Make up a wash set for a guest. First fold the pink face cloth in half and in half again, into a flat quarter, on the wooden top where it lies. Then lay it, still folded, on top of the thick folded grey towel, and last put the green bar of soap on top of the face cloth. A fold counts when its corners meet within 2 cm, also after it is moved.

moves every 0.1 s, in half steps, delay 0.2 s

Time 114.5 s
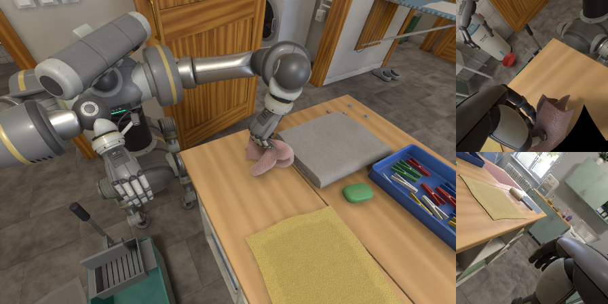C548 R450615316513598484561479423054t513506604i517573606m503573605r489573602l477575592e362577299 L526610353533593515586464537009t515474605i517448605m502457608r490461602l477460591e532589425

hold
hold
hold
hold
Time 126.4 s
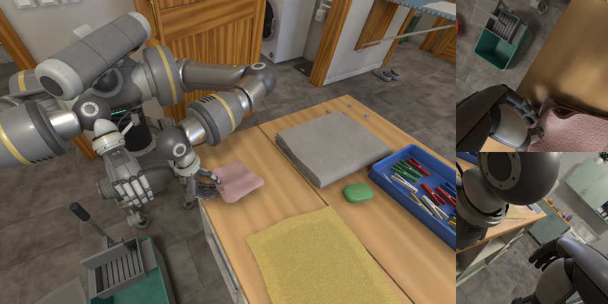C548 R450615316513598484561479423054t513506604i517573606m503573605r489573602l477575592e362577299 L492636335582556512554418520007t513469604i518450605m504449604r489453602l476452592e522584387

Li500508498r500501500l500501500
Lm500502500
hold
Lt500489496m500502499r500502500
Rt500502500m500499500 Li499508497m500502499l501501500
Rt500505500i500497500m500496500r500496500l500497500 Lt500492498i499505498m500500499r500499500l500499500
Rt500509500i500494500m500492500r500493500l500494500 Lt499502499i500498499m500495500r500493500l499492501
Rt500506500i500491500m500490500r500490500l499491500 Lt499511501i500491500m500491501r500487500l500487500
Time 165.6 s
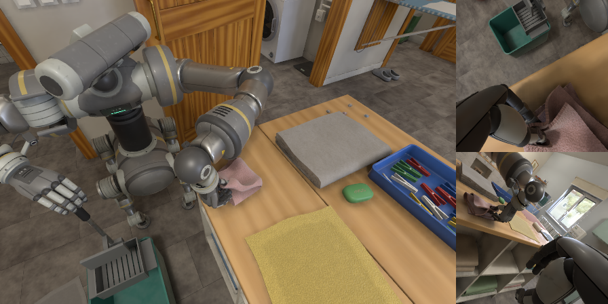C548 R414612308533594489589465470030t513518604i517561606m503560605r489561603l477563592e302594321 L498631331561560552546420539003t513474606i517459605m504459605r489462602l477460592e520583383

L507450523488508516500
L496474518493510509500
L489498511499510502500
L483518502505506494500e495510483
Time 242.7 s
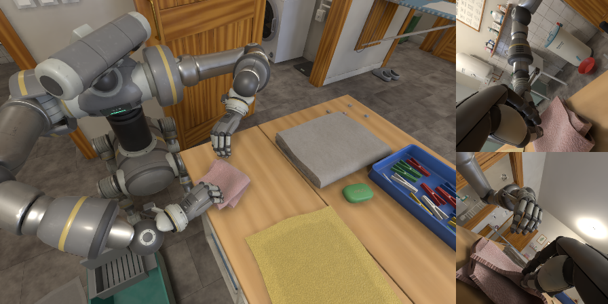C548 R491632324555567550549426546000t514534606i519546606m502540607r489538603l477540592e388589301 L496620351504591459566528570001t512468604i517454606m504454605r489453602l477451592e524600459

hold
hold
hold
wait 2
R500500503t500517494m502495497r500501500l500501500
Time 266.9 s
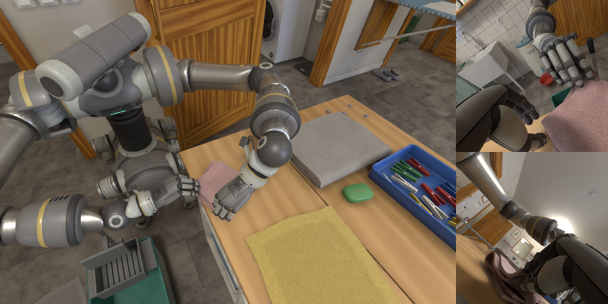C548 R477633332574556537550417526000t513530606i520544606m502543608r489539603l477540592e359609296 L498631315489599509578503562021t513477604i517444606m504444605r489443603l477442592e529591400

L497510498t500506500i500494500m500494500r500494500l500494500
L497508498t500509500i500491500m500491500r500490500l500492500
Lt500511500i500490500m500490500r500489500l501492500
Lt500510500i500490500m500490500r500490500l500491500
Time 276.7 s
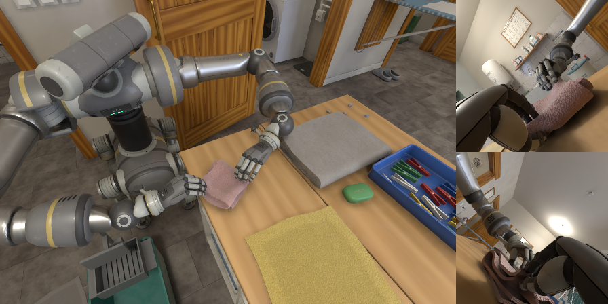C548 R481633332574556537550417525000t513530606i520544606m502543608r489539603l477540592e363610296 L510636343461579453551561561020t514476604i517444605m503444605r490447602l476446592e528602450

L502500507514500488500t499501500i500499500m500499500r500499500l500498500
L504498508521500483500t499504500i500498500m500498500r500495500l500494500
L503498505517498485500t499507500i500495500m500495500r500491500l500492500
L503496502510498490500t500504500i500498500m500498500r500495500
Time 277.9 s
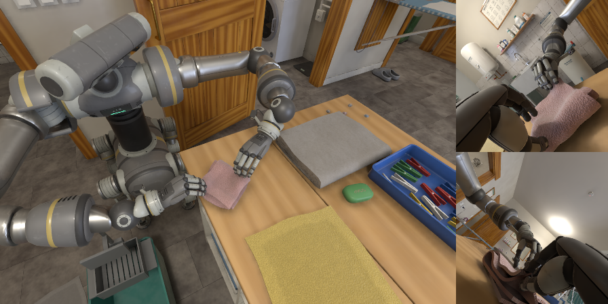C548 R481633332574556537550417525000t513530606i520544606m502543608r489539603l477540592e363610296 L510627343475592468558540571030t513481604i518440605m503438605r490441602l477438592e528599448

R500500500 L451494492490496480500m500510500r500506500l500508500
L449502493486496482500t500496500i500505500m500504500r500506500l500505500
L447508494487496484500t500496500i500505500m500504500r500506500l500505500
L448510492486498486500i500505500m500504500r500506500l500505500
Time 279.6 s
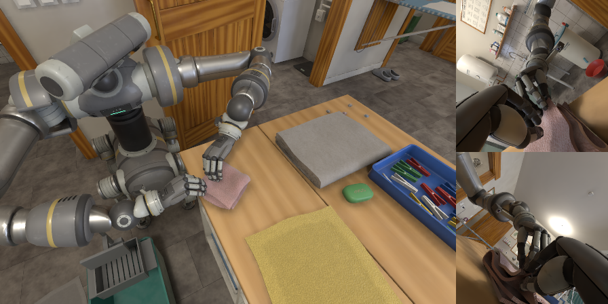C548 R481633332574556537550417525000t513530606i520544606m502543608r489539603l477540592e364610296 L490631338500589455565534568003t512468605i518453605m503453606r490452603l477451592e529599446

L500514500
R500502500 L500510500
R500504500 L500506500
L500504500
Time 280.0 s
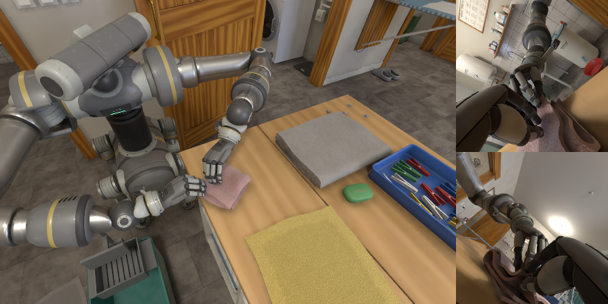C548 R481633332574556537550417525000t513530606i520544606m502543608r489539603l477540592e364610296 L490634337500589455565534568002t513468605i518453605m503453606r490452603l477451592e529599446

hold
hold
R502500501498502499500 L500502500
R503500502t501519494i497490496m502493496l500501500 L500502500502500501500
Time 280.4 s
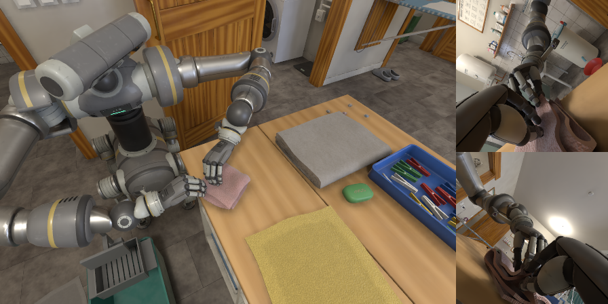C548 R481634332574556537550417525000t513530606i520544606m502543608r489539603l477540592e364610296 L490634337500589455565534568002t513468605i518453605m503453606r490452603l477451592e529599446

Rt500510496i498496498m502498497r500505500l499505500 L500502500
R500498500t500507498i498498499m501499497r500504500
R498498499t500502498i498502499m501503498r500507500l501505500
R496496499t500505498i498499499m501500498r500503500l501503500
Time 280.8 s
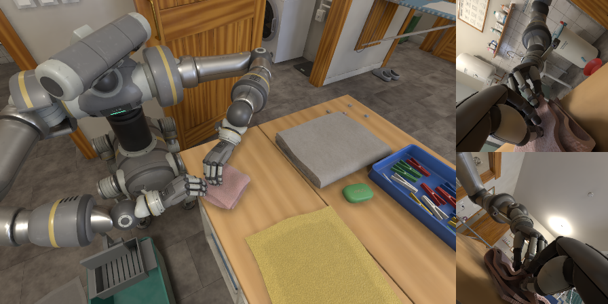C548 R481634332575556536550417525002t512530606i519545606m503544607r489542602l476544592e364611296 L490634337500590456565534568002t513468605i517453605m503453606r490452603l477451592e529599446

R492496497t501502498i499502499m501503498r500505500l500505500 Lt500501499
R487498494t501503498i499500499m500501498r500502500l500503500
R482498494499502502500t501499499i499504499m500504499r500505500l500505500
R481498492499504502500t501499499m500503499r500503500l500503500
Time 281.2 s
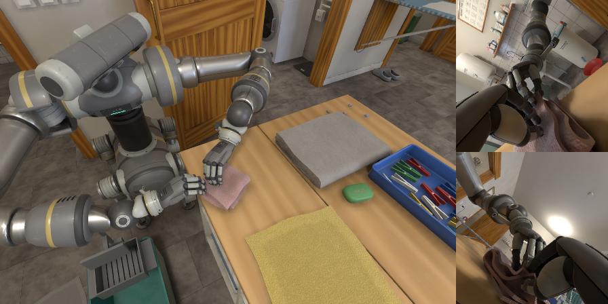C548 R479633332575556536550417525005t512531604i517548605m504548605r489547602l477549592e362610296 L490634337500590456565534568002t513467604i517453605m503453606r490452603l477451592e529599446

R476498491499506502500t501495499i500506499m500506499r500506500l500506500 Lt500502500m500501499r500502500l500501500
R473498492500508503500t500496500i501503500m500503500r500504500l500504500 Lt500497499i500502499m500502499r500505500l500505500
R471500492499512504500t500494501i501505501m500504501r500506500l500506500 Lt501492498i500505499m500503499r500506500l500506500
R468502495498514503500t500495501m500503501r500505500 Lt501490497i500505498m500503499
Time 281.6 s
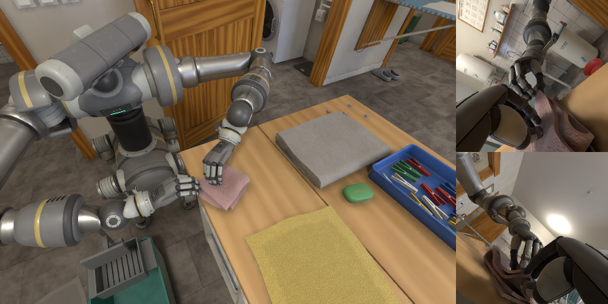C548 R474633330575557532552418523014t513527603i517553604m504554604r489552602l477554592e355611296 L490635337500590456565534568001t513468603i517454605m503454605r490454603l477453592e529599446

R467502497499514504500t500493501i500506501m500506501r500507500l500507500 L500498500
R470502497499516504500t500491500i500508500m500508500r500508500l500509500 L500492500t500505502i500498501m500497501r500495500l501496500
R483502499t500492500i500508500m500508500r500507500 L500484500t500505502i500498501r500495500
R494502501 L500480500r500495500l500496500
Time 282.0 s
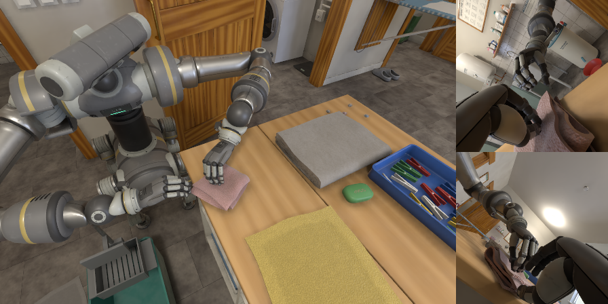C548 R468633328577560523557420518028t513519604i517560606m504560605r489560602l477562592e345618299 L490634337500590456565534568000t513464603i518455605m503456605r490458603l477456592e529599446

Ri500502500 L501476498l499497500
Rl500501500 L500472500
L500480500l500499500
R500500500 L500494500
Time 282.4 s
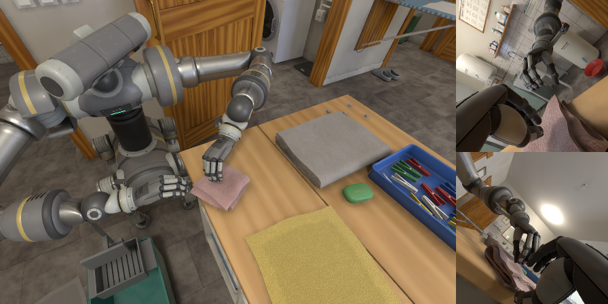C548 R467633329577560522557420517038t513514604i518565605m503565605r489565602l477566592e344619300 L490629337500590456565534568002t513468604i518453605m503453605r490453603l477451592e529598446

hold
hold
L496486505498502499500t500502500i500498500m500498500r500498500l500498500
L494472513500504497500
L498472529501506496500t500505500i500495500m500495500r500495500l500495500
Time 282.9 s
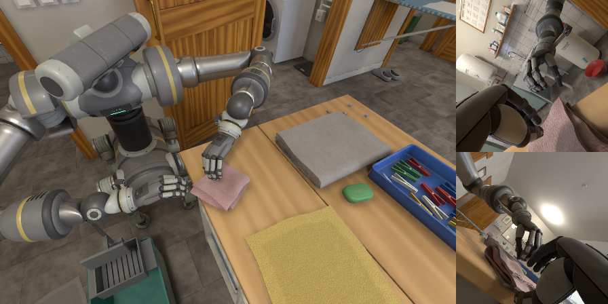C548 R467633329577560522557420517038t513514604i518565605m503565605r489565602l477567592e344619300 L490627337500590456565534568002t513468604i518453605m503453605r490453603l477451592e529598446

L502480540501508496500t500502500i500498500m500499500r500499500l500499500
L506488548499508494500t500504500i500496500m500496500r500497500l500496500
L507498549501508493500t500502500i500499500m500499500r500499500l500499500
L505506545t500505500i500496500m500495500r500495500l500495500
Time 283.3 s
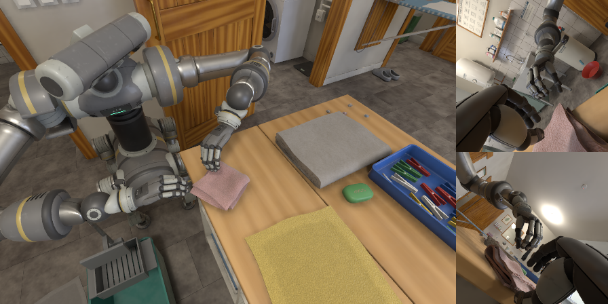C548 R467633329577560522557420517038t513514604i518565605m503565605r489565602l477567592e344619300 L490622344501590456569532565009t513471604i518450605m503450605r490449603l477448592e526599453

L503512535t500507500i500493500m500493500r500493500l500493500
L502510520t500510500i500490500m500490500r500492500l500491500
Lt500511500i500489500m500489500r500491500l500490500
Lt500511500i500489500m500489500r500490500l501491500
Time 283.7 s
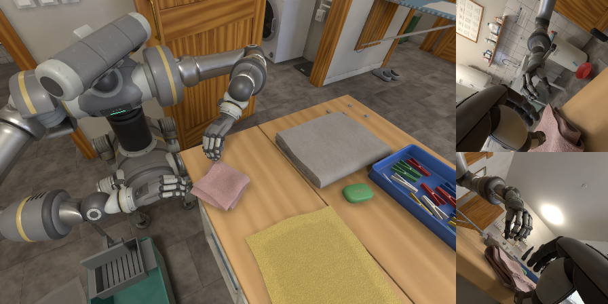C548 R467633329577560522557420517038t513514604i518565605m503565605r489565602l477567592e344619300 L491623353502590456572530563022t512478604i518444605m503443605r490443603l477441592e523602461

Lt500511500i500489500m500489500r500489500l500489500
Lt500512500i500489500m500489500r500488500l500490499
Ll501497500
Lt500507500i499493500m500503498r500497499l501499500
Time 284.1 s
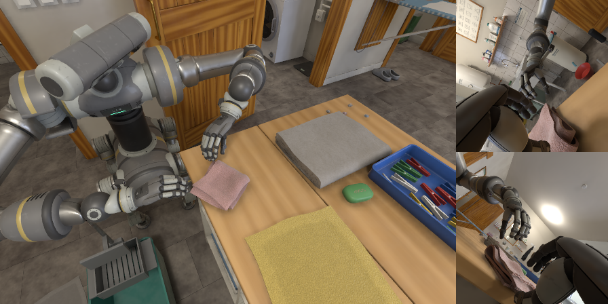C548 R467633329577560522557420517038t513514604i518565605m503565605r489565602l477567592e344619300 L491624353502590456572529563049t512491604i518429605m503429605r489430603l477427592e523602461

Lt500508500i497491500m500523489r500517495l501510502
Lt501510499i496489499m501534474r501537478l504532494
Lt500510499i496491498m502529464r502536463l505542474
Lt500507499r501522463l503528461
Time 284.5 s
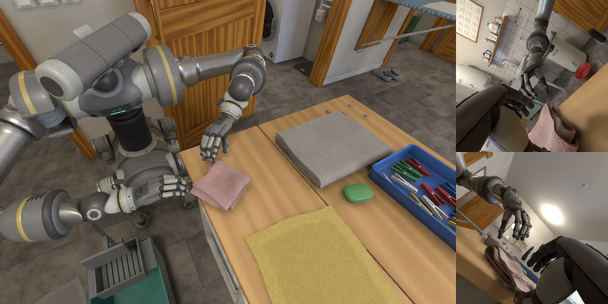C548 R467633329577560522557420517038t513514604i518565605m503565605r489565602l477567592e344619300 L491624353502590456572529563060t512502604i516417606m503441598r490436600l478432593e523602461

Lr500506478l500508468
Lm500502494r501501493l500500485
Lm500501496r500500498l500500494
L499502502t500498501i500502501r501500496l501500497
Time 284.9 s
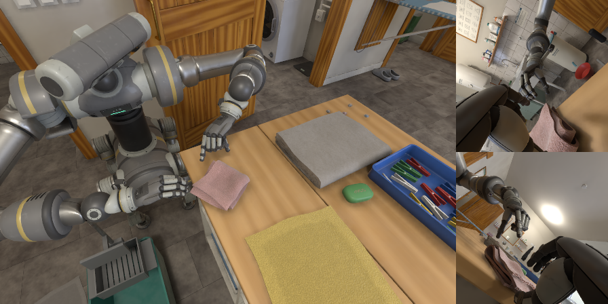C548 R467633329577560522557420517038t513514604i518565605m503565605r489565602l477567592e344619300 L491624353502590456572529563061t512511603i513411604m505463566r491467559l482467554e523602461

L497508500501502498500
L496516499t500493502i500507502m500500498r500500497l500499498
L497518500t500498501i500501501m500500499r500500499l500500499
L499518502499502502500t500496500i500503500
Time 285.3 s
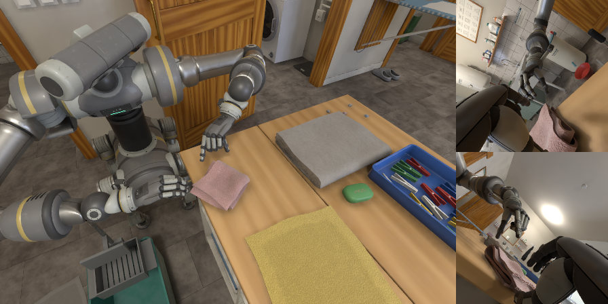C548 R467633329577560522557420517038t513514604i518565605m503565605r489565602l477567592e344619300 L490625353502590456572529563058t512509604i513413605m505464563r492466556l482467550e523602461

L499520502499504502500t500496500i500504500l500500501
L500520500499504502500i500503500
L500520500499502502500t500493500i500499499
L499518502499500502500t500494500i500500498
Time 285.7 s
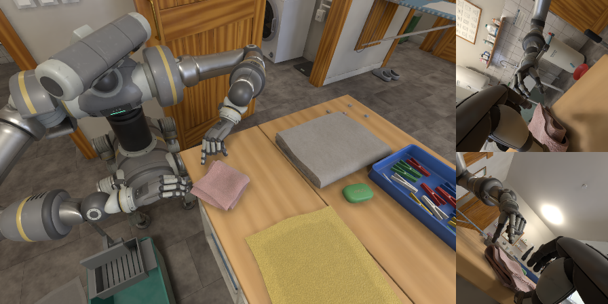C548 R467633329577560522557420517038t513514604i518565605m503565605r489565602l477567592e344619300 L490629353501590456574530561049t512504604i513421607m505464562r492466555l482467550e523603461

L499516502499500502500t500495499i500503498
L500516500500502500500t500503500i500499500l500500499
L501512498t500503499i500497499
L501508498501502498500t500499499i500501499
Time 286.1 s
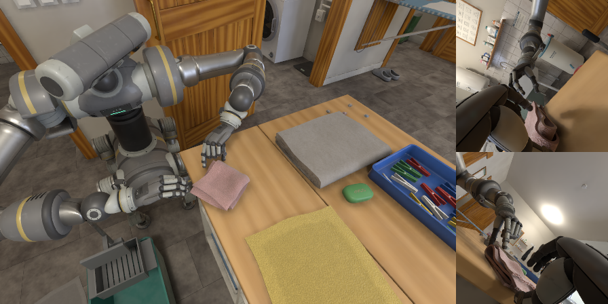C548 R467633329577560522557420517038t513514604i518565605m503565605r489565602l477567592e344619300 L490633354499589455574531560040t513497605i513425606m505464562r492466555l482467550e522603462

L500506500502502497500t500499499i500500499l501500500
Lt500497500i500502500
L498500499501500498500i500502500
L498500499t500493500i500507500m500500499r500500499
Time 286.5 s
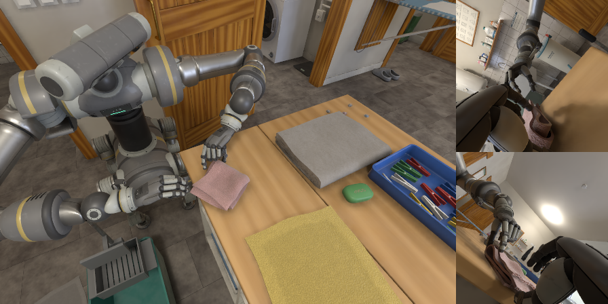C548 R467633329577560522557420517038t513514604i518565605m503565605r489565602l477567592e344619300 L490635353500590456575529560042t513498604i513423605m505464562r492466555l482467550e523603461

Lt500499500i500501500m500500501r500500501
Li500501500m500500501
Lt500501500r500500501
L500502500502500497500t500501500i500499500
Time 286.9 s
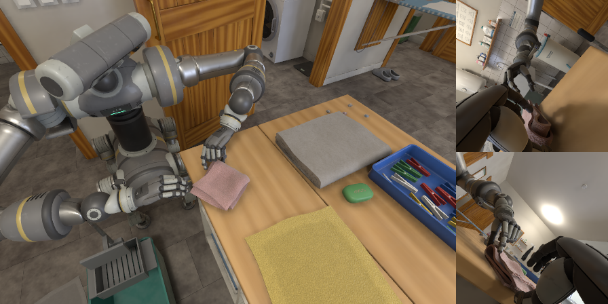C548 R467633329577560522557420517038t513514604i518565605m503565605r489565602l477567592e344619300 L490635353500590456575529560037t513494605i513427606m505464562r492467556l483467550e523603461

L500504500506500492500t500496500i500504500m500500499r500500499
L500504500509500489500t500500499i500501500m500499500
L500502500509500489500t500497500i500503500
L500502500507502491500t500496500i500504500
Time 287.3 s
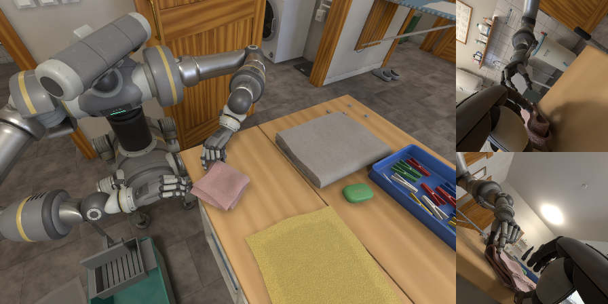C548 R467633328577560522557420517038t513514604i518565605m503565605r489565602l477567592e344619300 L490636353505592460576522561034t513493604i513429606m505463562r492467555l483467550e524602459

L500502500504504495500t500499500i499500500
L503502502500506500500t500497500i500502500m500501500
L503500505499506502500t500499500
L503500505498506503500t500494500i501507500m500500499
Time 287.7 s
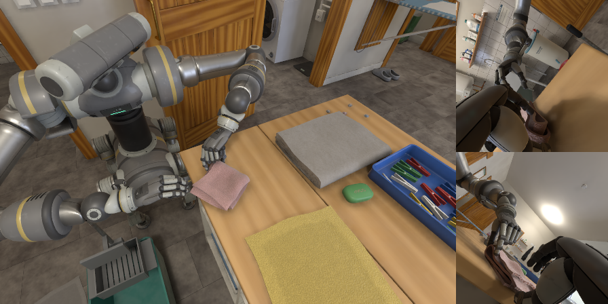C548 R467633328577560522557420517038t513514604i518565605m503565605r489565602l477567592e344619300 L490636354507592463579518559031t513491604i512431606m505463563r492467555l483467550e525602457

L503500502498506503500t500490499i501511499m500500497r500500498l500500498
L503500502498504503500t501487498i501513498
L503500502498504503500t501488498i501512498m500500497r500500497l500500498
L503500502498504503500t500491499m500500497l500500498
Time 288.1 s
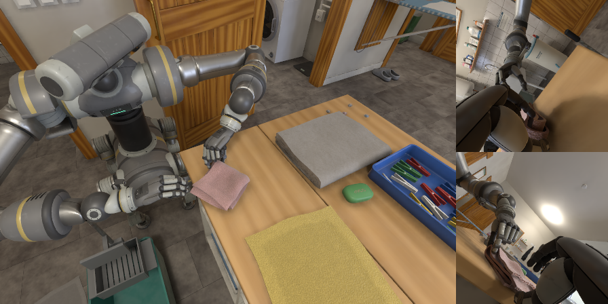C548 R467633328577560522557420517038t513514604i518565605m503565605r489565602l477567592e344619300 L491636354504592461581520556016t513481604i514442605m505463560r492467554l482467548e524602459

Lt500496500i500503500r500500498
Lt499500501i499500501m500500497r500500498l500500498
hold
Lm500500499r499499499l500499499
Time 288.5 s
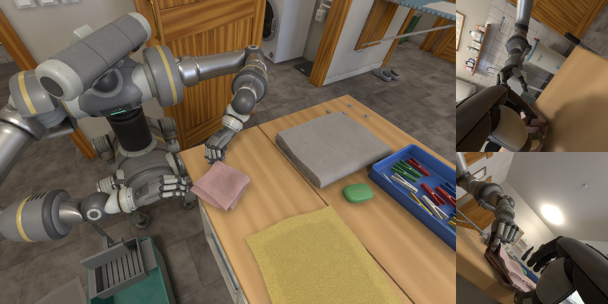C548 R467633329577560522557420517038t513514604i518565605m503565605r489565602l477567592e344619300 L491636355502592460581522554007t513475604i513447605m505463556r492467550l482467545e524603459

Rr500501500 Lm500500501l500499501
R500506500499494502500t500497500i500503500m500503500r500503500l500503500 Lm500500503r500499501l500500502
R501514498499482504500t500499500i500501500m500500501r500501500l500501500 Li500499500r500500502
R502518497499474504500t500497500i500503500m500503500r500503500l500503500 Lt500501500m500500503r500500502l500501502
R506520499499472504500t500495500i500504500m500504500r500505500l500504500 Lr500500502
R516516505498472506500i500504500 L500500500m500500502
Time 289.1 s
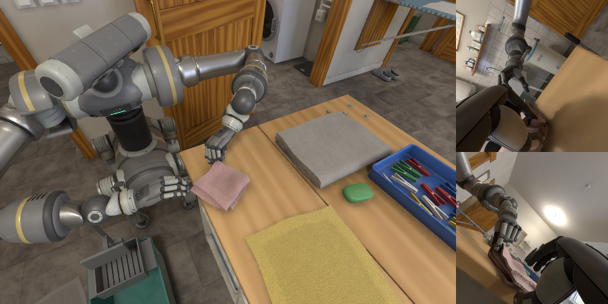C548 R467635328574561528557421523041t513513604i518566605m503566605r489566602l477568592e349607297 L491636355502592460581522554007t513475604i513447605m505463558r492466552l482467547e524602459

R531506512498472506500 Lt500501501r500500501l501500501
R538500517498478503500 Lr500500501
R536502516499486502500 Li499499500m500500501
R527506511500492500500 Lr500500501
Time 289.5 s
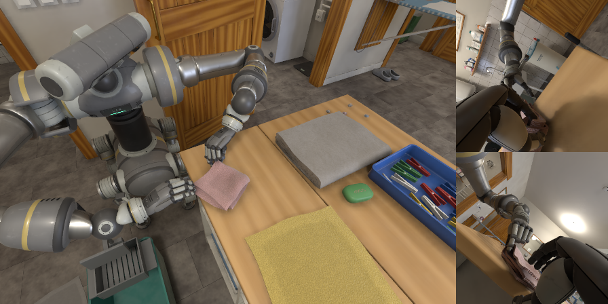C548 R471638331564564542554423535049t513508604i518570606m503570605r489571602l476572592e363597296 L491636355502592460581522554009t513476604i513446605m505464560r492466553l482467549e524603459

R518508509
R511510506
R503510502
R500508500
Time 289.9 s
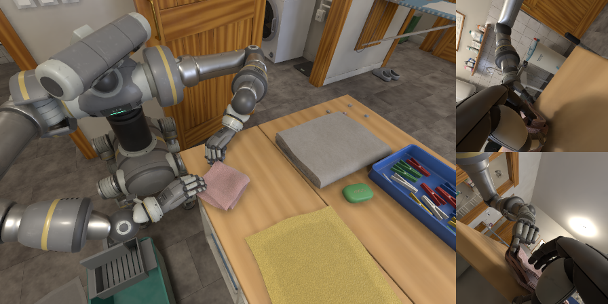C548 R476639333562564545552423538049t513508604i518570605m503570605r489571602l476572592e369598296 L491636355502592460581522554010t513477605i513445605m505464561r492466554l482467549e524603459

R500506500e504496501
R500504497e504494501
R498502493e500496500
R496502492e496498499
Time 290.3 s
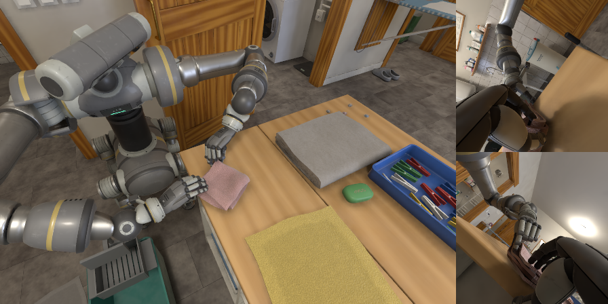C548 R477641333562564545552423538050t513508604i518570605m503570605r489571602l476572592e369598296 L491636355502592460581522554010t513477605i513445605m505464561r492466554l482467549e524602459

R496500492e496498499
R495500491
R495500491
R496500492
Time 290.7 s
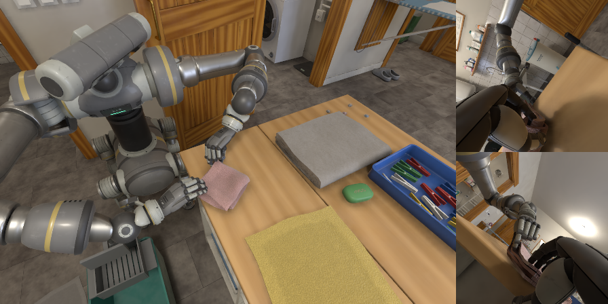C548 R476641332562564545552423538050t513508604i518570605m503571605r489571602l476572592e369598296 L491636355502592460581522554010t513477605i513445605m505464561r492466554l482467549e524603459

hold
R500500500
hold
hold
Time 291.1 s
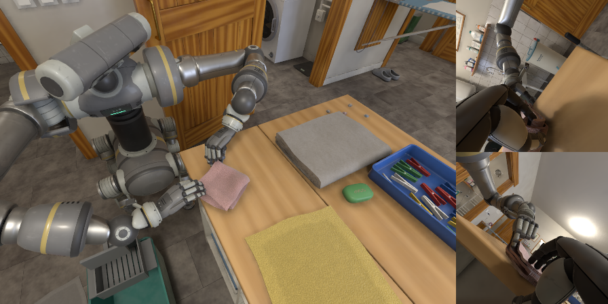C548 R475641331562564545552423538050t513508604i518570605m503571605r489571602l476572592e368597296 L491636355502592460581522554010t513477605i513445605m505464561r492466554l482467549e524603459

hold
R500502503
R500504503
R502504501
R501502498
R498500496
R497500495
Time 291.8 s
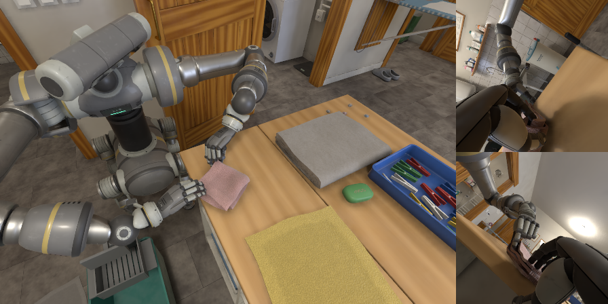C548 R475642331562564545552423538050t513508604i518570605m503571605r489571602l476572592e369598296 L491636355502592460581522554010t513477605i513445605m505464561r492466554l482467549e524603459

R495500493
R498502493
R498500493
hold
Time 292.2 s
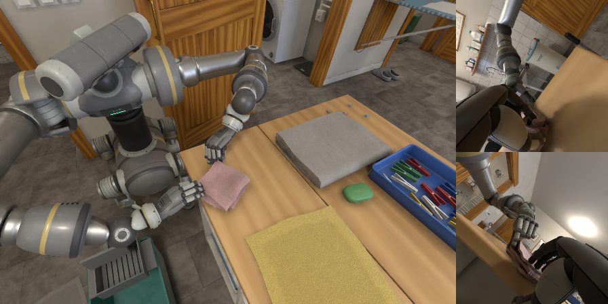C548 R475642329562564545552423538050t513508604i518571605m503571605r489571602l476572592e368598296 L491636355502592460581522554010t513477605i513445605m505464561r492466554l482467549e524603459

R498500499
hold
hold
R500500500502498501500 L500502500
R501496498 L500504500
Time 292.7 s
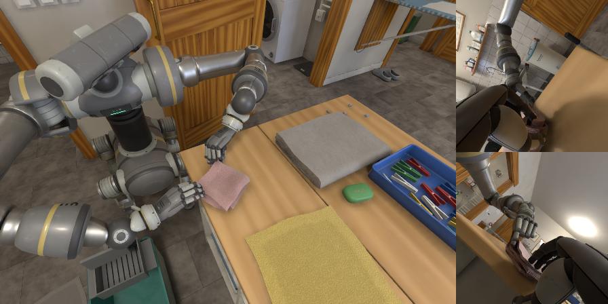C548 R474642329562564545552423538050t513508604i518571605m503571605r489571602l476572592e368597296 L491636355502592460581522554010t513477605i513445605m505464561r492466554l482467549e524603459

R501492498 L500506500
R498488499t500501500i500499500m500499500r500499500
R494484501500506497500 L500502500
R488482506501514496500t500503500i500499500m500498500r500498500
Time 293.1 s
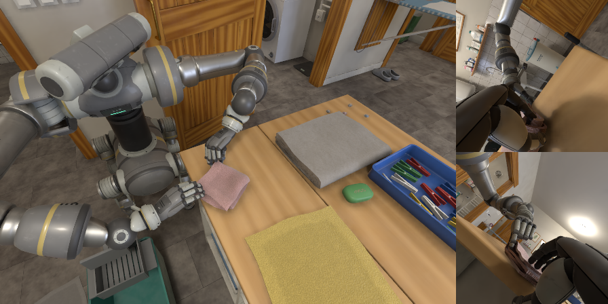C548 R474640329561564546552423538050t513508604i518570605m503571605r489571602l476572592e368596296 L491637355502592460581522554010t513477605i513445605m505464561r492466554l482467549e524603459

R481486518504522495500m500499500r500496500l500496500
R477490530506528492500t500507500i500497500m500498500r500494500l500494500
R484494530505530491500t500502500m500497500r500498500l500499500
R493494525503530492500t500502500i500499500m500499500r500497500l500499499
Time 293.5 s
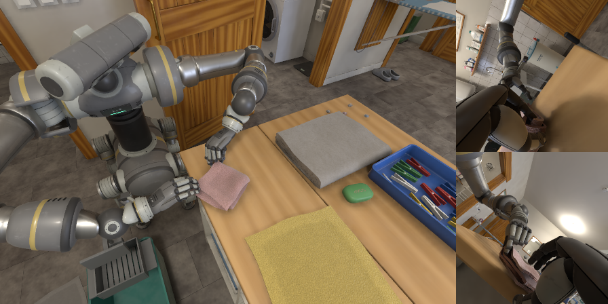C548 R471637332570561537554420528045t513512604i518569606m503569605r489567602l477568592e356605296 L491637355502592460581522554010t513477605i513445605m505464561r492466554l482467549e524603459

R503492522502528494500i500499500m500499500l500501500
R508494519501526496500t500503500i500496500m500496500r500497500l500496500
R513494510500520497500t500502500i500498500m500499500
R516494505500514497500t500507499i500496499m500498499
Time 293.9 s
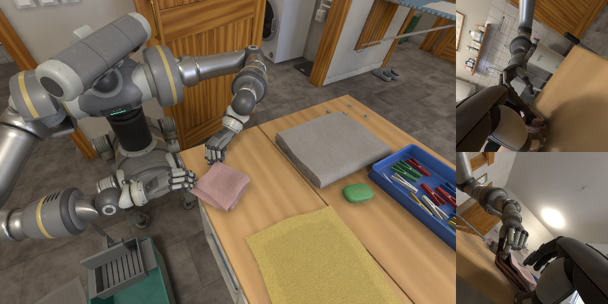C548 R471635337579557523555418515040t513514604i518566606m504566605r489564602l476568592e349636304 L491637355502592460581522554010t513477605i513445605m505464561r492466554l482467549e524603459

R513496503501508498500t500501500i500498500m500498500l501500500
Rt500503500i500497500m500498500l501500500
R501500498500502500500t500498500i500500501m500500501l500501500
Rt500498500m500499500l500499500
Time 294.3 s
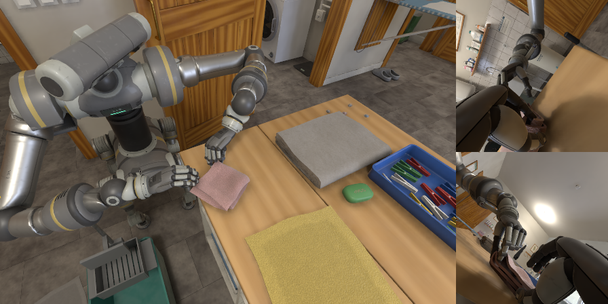C548 R474635338581556517555417511033t513518604i518563605m504564605r489563602l477565592e351647310 L491637355502592460581522554010t513477605i513445605m505464561r492466554l482467549e524603459

hold
hold
R504500498i500499499
R508500496498500499500i500498499m500499500r500499500l500501500
R508498493t500501500l500499500
